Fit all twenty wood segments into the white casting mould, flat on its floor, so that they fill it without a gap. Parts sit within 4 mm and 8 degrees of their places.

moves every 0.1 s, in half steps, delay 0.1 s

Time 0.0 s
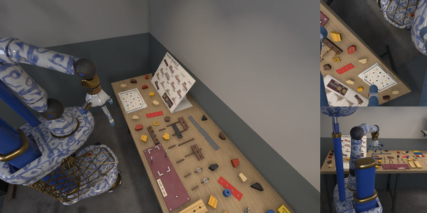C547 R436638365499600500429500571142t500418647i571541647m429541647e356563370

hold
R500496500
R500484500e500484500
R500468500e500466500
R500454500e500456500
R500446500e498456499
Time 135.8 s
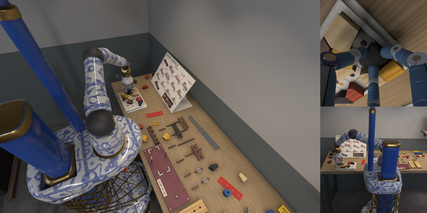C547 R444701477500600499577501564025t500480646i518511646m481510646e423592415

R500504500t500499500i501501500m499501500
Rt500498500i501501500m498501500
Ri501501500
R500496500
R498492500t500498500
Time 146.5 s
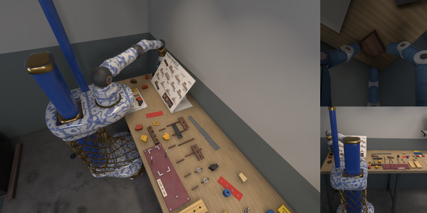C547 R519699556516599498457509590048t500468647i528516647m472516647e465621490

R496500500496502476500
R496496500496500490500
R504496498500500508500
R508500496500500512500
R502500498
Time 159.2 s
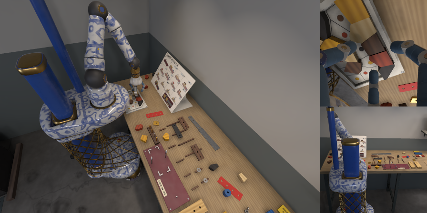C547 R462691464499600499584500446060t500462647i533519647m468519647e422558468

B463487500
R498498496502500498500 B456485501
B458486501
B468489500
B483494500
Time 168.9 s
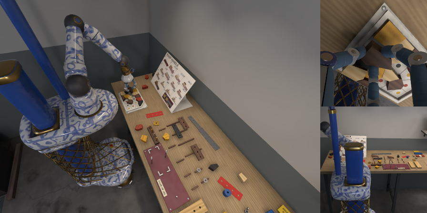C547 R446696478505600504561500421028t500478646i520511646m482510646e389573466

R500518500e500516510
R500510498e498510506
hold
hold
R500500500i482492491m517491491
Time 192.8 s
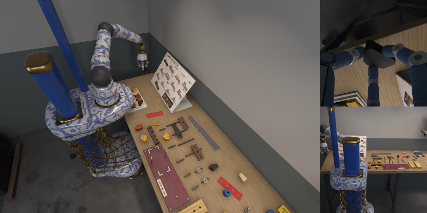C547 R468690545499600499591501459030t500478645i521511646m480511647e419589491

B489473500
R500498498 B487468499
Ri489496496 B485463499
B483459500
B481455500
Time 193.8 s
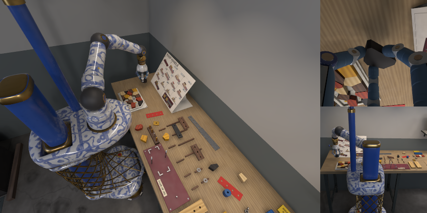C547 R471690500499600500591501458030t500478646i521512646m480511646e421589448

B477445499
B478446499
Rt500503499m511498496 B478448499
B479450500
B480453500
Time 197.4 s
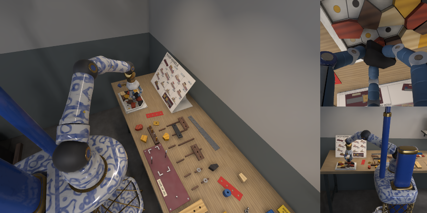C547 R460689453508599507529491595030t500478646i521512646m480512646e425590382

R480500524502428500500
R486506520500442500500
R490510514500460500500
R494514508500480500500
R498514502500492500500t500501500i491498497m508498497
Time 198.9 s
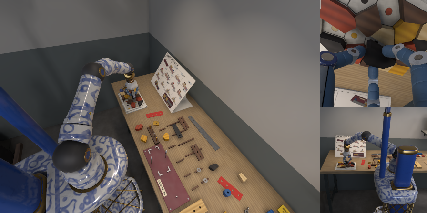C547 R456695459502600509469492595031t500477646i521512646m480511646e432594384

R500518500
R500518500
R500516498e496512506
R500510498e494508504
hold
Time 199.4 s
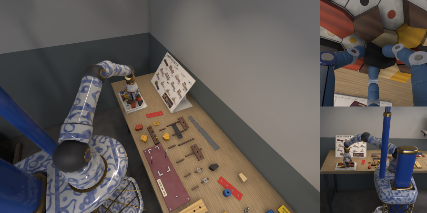C547 R456699458503600509469492595031t500477646i521512646m480511646e432597385

Rm509499497
hold
Ri492498497m507499498
R502500500t500501500i497499499m502500499
R502502500498500500500t500499500i501500500m499500500
Rt500498500i501501500m499501500
R500500500t500497500i501501500m499501500
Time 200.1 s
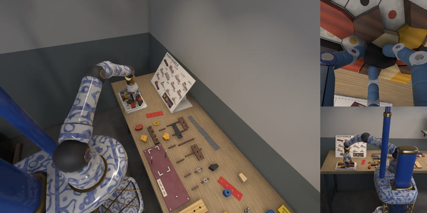C547 R456700458503600508469493595033t500477646i522512646m479512646e432598386

R500498500t500497500i502501500m498502500
R500496500t500494500i505503500m494504500
R500488500t500492500i506504500m492505500
R502482498500502500500m494503500
R510482490498506502500
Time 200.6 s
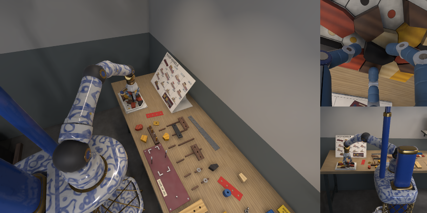C547 R456698458503600508469493595047t500468647i527515646m472516646e431597385

R522488478496512502500m499501500
R544494458494522502500
R562496438494532502500
R574496426494538504500
R580498420494542504500
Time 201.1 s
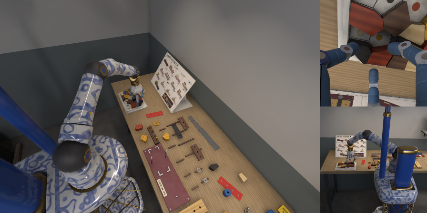C547 R469696446501600503492497600051t500466646i529517646m471517646e437589382

R582500418494544504500e532474484
R584500416494544504500e534480486
R584500416496544504500e536482484
R584500416498542502500
R582500414500542500500
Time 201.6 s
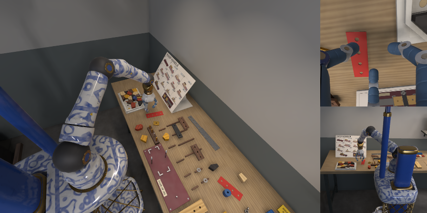C547 R489696425499600500529500596051t500466646i529517646m471517646e444584379

R582500416500544498500
R582500416498544500500
R582498416498544500500
R582500416498544500500e544500482
R582500416500542500500e544506484
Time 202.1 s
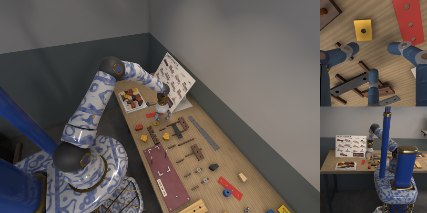C547 R513696401499600500568501573051t500466646i529517646m471517646e459580372

R582500416500542500500
R582500416500542500500
R582500416498544500500
R582500416498544500500
R582500416500544498500
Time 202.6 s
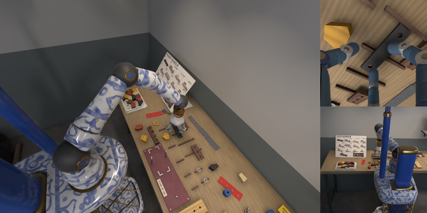C547 R533696380498600500590502544051t500466646i529517646m471517646e470582367

R582500416500542498500e554526474
R582500416500542500500e554532472
R582500416500544500500
R582500416500544498500
R582500414500542498500
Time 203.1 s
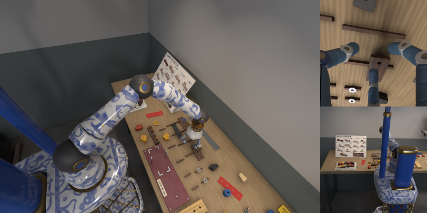C547 R558696355499600500600501500051t500466646i529517646m471517646e489592356

R582500416500542500500
R582500416500544500500
R580500418500542498500
R574502424500538498500
R560506440500532498500
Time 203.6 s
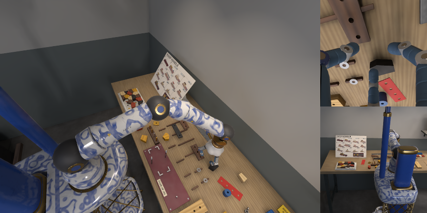C547 R578696335498600500594502465051t500466646i529517646m471517646e502602343

R542512458500522498500
R522514480500510498500
R508512494500504498500
hold
R500502500
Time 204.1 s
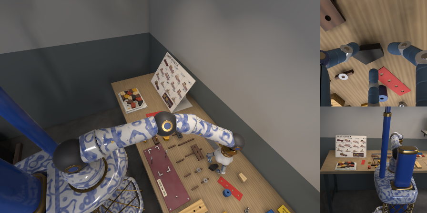C547 R585699328499600500587501452051t500466646i529517646m471517646e509612332

hold
hold
R498498500500490500500
R496496498500478500500e498496506
R494496496500458500500
R492498494500440500500
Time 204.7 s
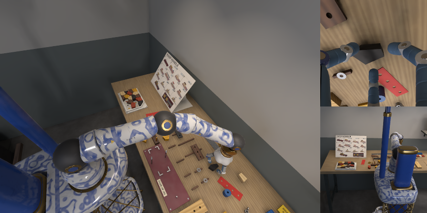C547 R585699327499600500593501462051t500466646i529517646m471517646e508611333

R490498492500428500500
R492498492500424500500
R490500494500426500500
R492500494500434500500e498490502
R494500496500450500500
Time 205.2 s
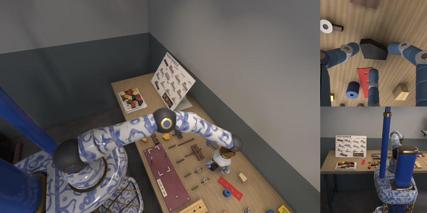C547 R583699326499600501596500527051t500466646i529517646m471517646e508606332

R496502498500470500500
R498500498500486500500
hold
hold
R500510500t500503500i498499500m502499500
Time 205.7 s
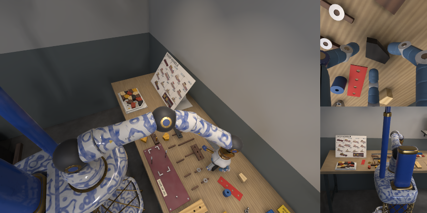C547 R582699325499600501589500546051t500466646i529517646m471517646e507606332

R500520500498500500500t500505500i496498500m504498500
R502520500
R500514500t500505500i496498500m504498500
Rt500505500i496498500m504498500
R500502500t500505500i496498500m504498500
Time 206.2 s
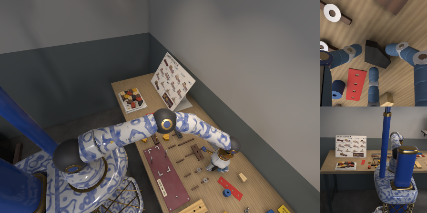C547 R582703325499600500589501546042t500472646i525515646m474515646e508609332

Rt500505500i496497500m504498500
Rt500505500i496497500m504498500
Rt500505500i496497500m504497500
Rt500505500i496498500m504497500
R498498500t500502499i497498499m502499499
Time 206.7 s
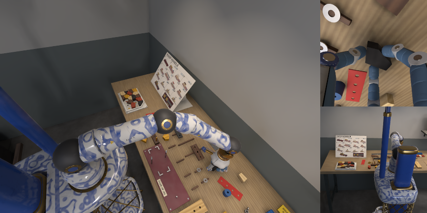C547 R582703325499600500589501546030t500479647i520512647m479512647e508609332

R488486510t500506497i491495496m508496496
R474472522500502500500t500510495i485491492m514493493
R452458542500506500500t500513494i482489490m517491491
R432454562500506500500
R416468576500506500500
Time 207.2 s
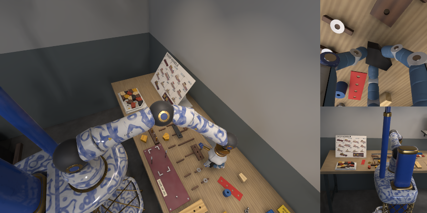C547 R576698330499600500590500544026t500481646i519511646m481510646e504600338

R410486584500508502500m516493492e434446568
R408496586500510502500e434460564
R408498588500508502500e432464558
R410498588500508502500e432468552
R412498588500508502500e432474548
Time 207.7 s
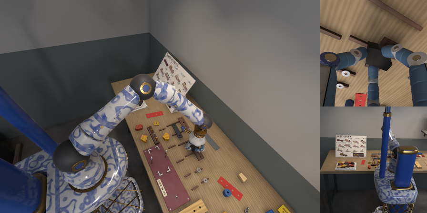C547 R550694354500600500593500537025t500481646i519511646m481510645e482583358

R412500588500508502500i482489490m516494493e430478544
R410500588500508502500e430484542
R410498588500508502500e428486538
R410498588500508500500e428490536
R412500586500508500500e428494532
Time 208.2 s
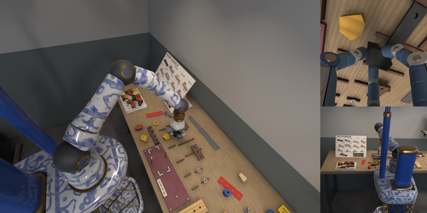C547 R528694375499600500595501531025t500481646i519511646m482510645e467579367

R410500586500508502500e430498530
R410500586500508502500m516495493e430500526
R408500584500508500500e428502524
R408498582500508500500e430506520
R406498582502508502500e432510518
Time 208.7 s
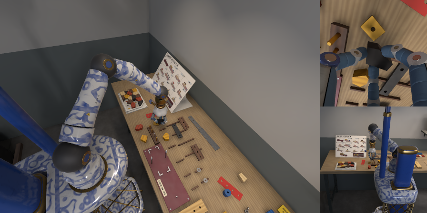C547 R504694398500600499597501523025t500481646i519511646m482511645e447579375

R406500580502508502500
R404500578500508500500
R402498576500508500500
R400500574502508500500
R400500572502508500500
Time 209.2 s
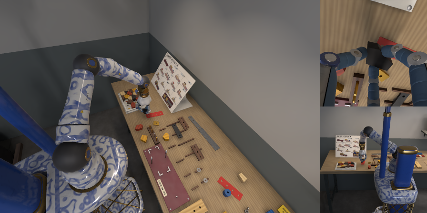C547 R478694420499600499599501516025t500481646i519511646m482511645e428582379

R398498570500508500500e438526506
R398500564500508500500e440530506
R402500558502506500500e448526502
R424502544502504500500e464522502
R446506530502504502500m516496493e476518502
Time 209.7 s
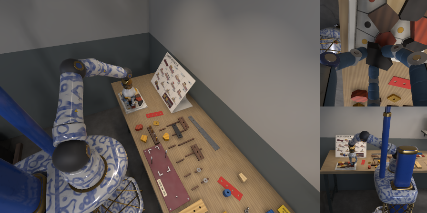C547 R449694439500600499600500508025t500481646i519511646m482511645e410590380

R472508516e490512502
R490508504e498506502
R498504500500500500500e502502502
hold
hold
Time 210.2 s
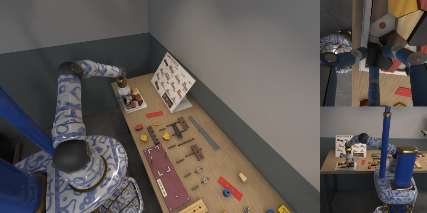C547 R443696442500600499600500506025t500482646i520511646m482511645e409592381

R500502498510506496500
R498506496520510490500i481490489
R498508494
R500512496506502498500
R502518500
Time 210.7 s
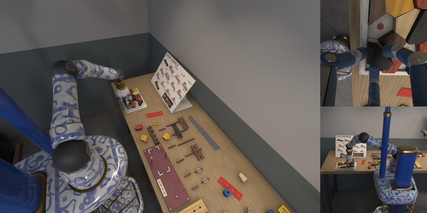C547 R443697441505600508600495502025t500482646i520511646m482512645e406589379

R500516500
R500510500
hold
hold
Rt501511495i480491490
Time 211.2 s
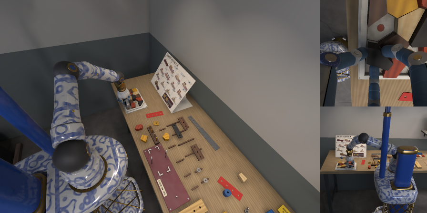C547 R443700442504600509600495502025t500482646i520511646m482512645e406590379

Rt501508496i485493493m512496495
R500500498498500498500t500503499i495497498m504499499
R498502498t500499500i501500500m499500500
R498502500t500498500i501500500m499501500
Rt500498500i501500500m499501500
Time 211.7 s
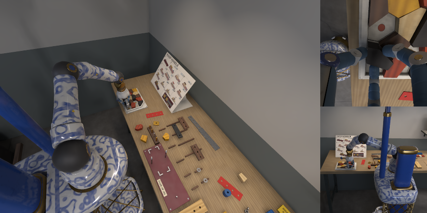C547 R443700441505600508600495502029t500481646i522512647m481512646e405591379

R502498500t500498500i501501500m498501500
R500494500t500493500i504503500m495503500
R500486498t500487500i509506499m490505500
R502480496t500485501i511506500m488506501
R508482488498502502500i507504500
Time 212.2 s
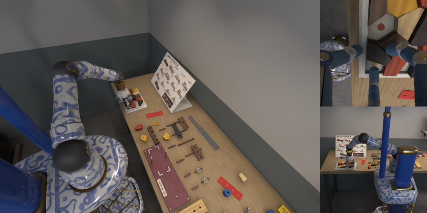C547 R443699441505600508600495502046t500470646i528516646m474516646e405590379

R516490474494504504500
R532498448494506504500t500498500i501501500e512480494
R546498424494508504500m499500500e516470490
R554498408494510504500
R558498402494512504500
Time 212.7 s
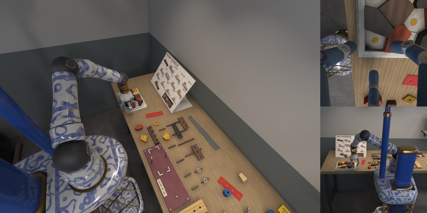C547 R452697426502600503600498496060t500462647i533519646m467519647e410582376

R560500396494512504500
R560500396494512504500e540468488
R560500400494512502500
R556500406496510500500
R542504424498508500500
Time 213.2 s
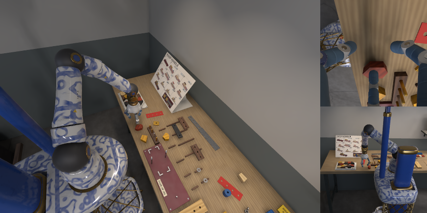C547 R466697401499600500599501486060t500462647i533519646m467519647e419574373

R530508448498506500500
R516510474
R506510490
hold
hold
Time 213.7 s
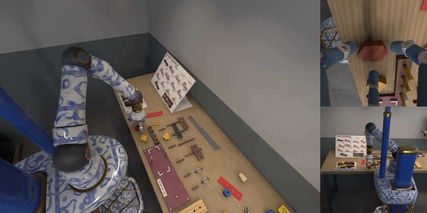C547 R472699391499600499598501482060t500462647i533519646m467519647e427571372

hold
R498510500500502500500t500505500i496498500m505497500
R498520498500504500500
R500520500502504500500t500505500i496498500m505497500e502514510
R500516500t500505500i496498500m505497500e500512508
Rt500505500i496498500m505497500e502506504
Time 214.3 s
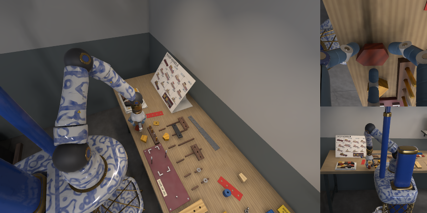C547 R472702391499600500598501480050t500468647i529517646m472516647e427574374

Rt500505500i496498500m505497500
Rt500505500i496498500m505497500
Rt500505500i496497500m505497500
Rt500501500i499499500m501499500
Rt500503499i496498499m505497498
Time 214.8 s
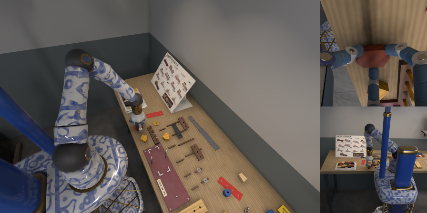C547 R472703391499600500598501480039t500473647i525514647m477513647e427574374

R500498502t500506497i493496497m509495496
R494486512500496500500t500511495i487492494m514492493
R486470526500490500500t500515494i482490492m518489491
R472456552500482500500
R460452578500474500500
R452466592498468500500m518489491
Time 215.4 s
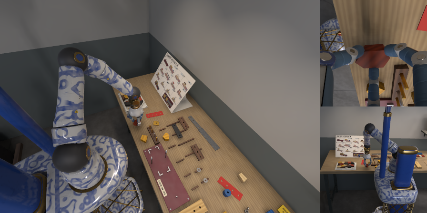C547 R467696400499600500600501490036t500475646i523514646m478513646e423572373

R448484600500466500500
R448496604500464500500e470538520
R448500602500464500500e476544524
R446500604502464502500e486546524
R448500602502466502500
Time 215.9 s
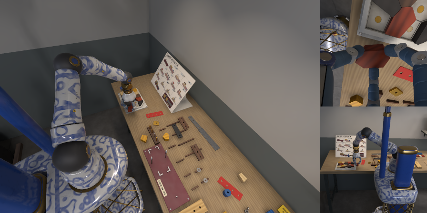C547 R453693427500600498597501523036t500475646i523514646m478513646e414580376

R450500600502466502500
R452500594502468502500
R462502574502474502500
R474504552502482502500
R488504528502490502500
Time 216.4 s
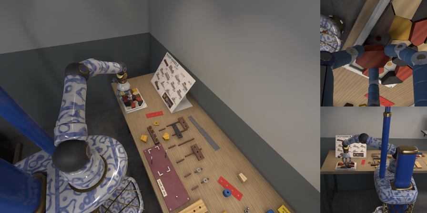C547 R441693450499600498587502549036t500475646i523514646m478513646e415594383

R496504510
hold
R502500500
R502500500502500500500
hold
